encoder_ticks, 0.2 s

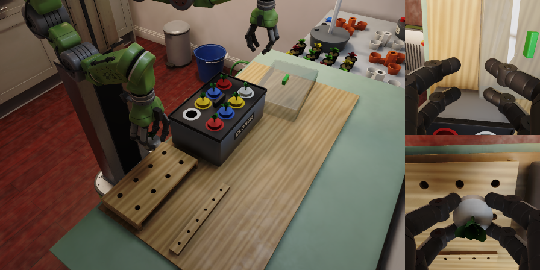R joints 7 -22 64 74 110 159 14, 446 -241 148, 0 0 -100, 0 100 0, 24, tips 19 -19 146, 18 21 146, -18 20 146, -18 -20 146. L joints 15 -11 83 40 120 148 -71, 501 312 199, 0 0 -100, 100 8 0, 25, tips 19 20 146, 18 -20 146, -18 -21 146, -18 21 146. Torso joints 813. Base. Camera 934 -643 774, -43 56 -71, 82 58 -3
2124,1800,2781,2895,3303,3856,2204,24,19,-19,146,18,21,146,-18,20,146,-18,-20,146,2220,1926,2992,2507,3410,3732,1244,25,19,20,146,18,-20,146,-18,-21,146,-18,21,146,813,0,0,2048

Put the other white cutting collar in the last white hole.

2039,1787,2851,2852,3246,3922,2230,9,18,-10,143,18,8,142,-18,8,141,-18,-8,142,2220,1926,2992,2507,3410,3732,1244,25,19,20,146,18,-21,146,-18,-21,146,-18,21,146,813,0,0,2048
